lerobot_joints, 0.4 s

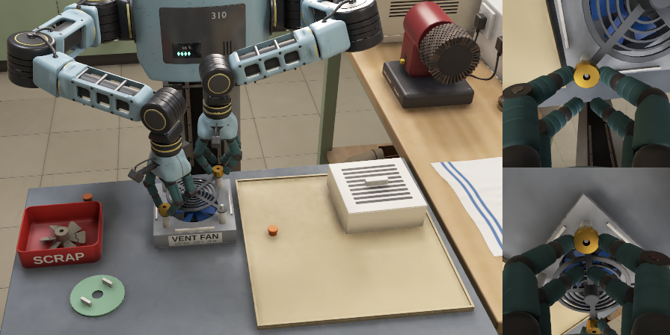R joints 99 31 -101 93 -82 83 22, 490 -102 94, 0 0 -100, -77 -64 0, 20, tips 18 -18 131, 19 18 131, -19 8 127, -19 -10 128. L joints 108 19 -106 111 -77 74 -11, 372 5 92, 0 -1 -100, -14 -99 1, 20, tips 19 18 131, 19 -18 131, -19 -11 129, -19 12 129. Torso joints 683. Base. Camera 1542 -83 977, -79 11 -61, 13 99 0
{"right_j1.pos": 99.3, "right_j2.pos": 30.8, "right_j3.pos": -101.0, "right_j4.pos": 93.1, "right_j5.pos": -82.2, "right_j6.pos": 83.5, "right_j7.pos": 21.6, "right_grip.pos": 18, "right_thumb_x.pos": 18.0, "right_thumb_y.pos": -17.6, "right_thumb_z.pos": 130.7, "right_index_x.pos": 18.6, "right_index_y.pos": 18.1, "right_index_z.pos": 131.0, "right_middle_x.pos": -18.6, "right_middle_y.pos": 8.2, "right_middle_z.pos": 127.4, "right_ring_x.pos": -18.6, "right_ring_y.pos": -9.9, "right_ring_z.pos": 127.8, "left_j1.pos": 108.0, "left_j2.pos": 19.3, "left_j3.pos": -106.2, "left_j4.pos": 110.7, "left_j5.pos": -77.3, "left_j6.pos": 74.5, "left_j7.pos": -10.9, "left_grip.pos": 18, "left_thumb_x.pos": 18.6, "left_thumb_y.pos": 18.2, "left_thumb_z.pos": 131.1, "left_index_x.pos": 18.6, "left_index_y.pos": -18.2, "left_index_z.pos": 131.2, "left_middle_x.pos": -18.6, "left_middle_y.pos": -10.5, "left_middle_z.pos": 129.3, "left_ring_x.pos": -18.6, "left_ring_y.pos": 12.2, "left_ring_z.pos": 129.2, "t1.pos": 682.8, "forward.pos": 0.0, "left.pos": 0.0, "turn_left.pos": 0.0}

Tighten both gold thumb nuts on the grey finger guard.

{"right_j1.pos": 99.8, "right_j2.pos": 27.9, "right_j3.pos": -102.2, "right_j4.pos": 87.7, "right_j5.pos": -81.3, "right_j6.pos": 82.9, "right_j7.pos": 77.4, "right_grip.pos": 4, "right_thumb_x.pos": 18.9, "right_thumb_y.pos": -9.6, "right_thumb_z.pos": 127.7, "right_index_x.pos": 18.6, "right_index_y.pos": 4.2, "right_index_z.pos": 126.0, "right_middle_x.pos": -18.6, "right_middle_y.pos": 6.2, "right_middle_z.pos": 127.4, "right_ring_x.pos": -18.6, "right_ring_y.pos": -7.9, "right_ring_z.pos": 127.8, "left_j1.pos": 104.1, "left_j2.pos": 22.5, "left_j3.pos": -103.2, "left_j4.pos": 110.3, "left_j5.pos": -80.4, "left_j6.pos": 78.4, "left_j7.pos": -70.9, "left_grip.pos": 4, "left_thumb_x.pos": 18.6, "left_thumb_y.pos": 13.3, "left_thumb_z.pos": 129.3, "left_index_x.pos": 18.6, "left_index_y.pos": -11.6, "left_index_z.pos": 129.1, "left_middle_x.pos": -18.6, "left_middle_y.pos": -9.0, "left_middle_z.pos": 128.5, "left_ring_x.pos": -18.6, "left_ring_y.pos": 10.6, "left_ring_z.pos": 128.4, "t1.pos": 682.9, "forward.pos": -0.2, "left.pos": 0.0, "turn_left.pos": 0.0}
